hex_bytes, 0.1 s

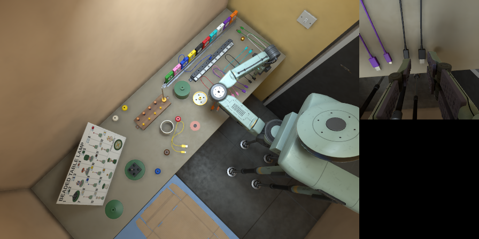R 513 1358 625, 1 100 -2, 76 1 65, 27. Base. Camera 1440, 1 97 23, 100 -1 0

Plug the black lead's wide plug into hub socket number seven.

7FB80A7F8800800800C64800800800
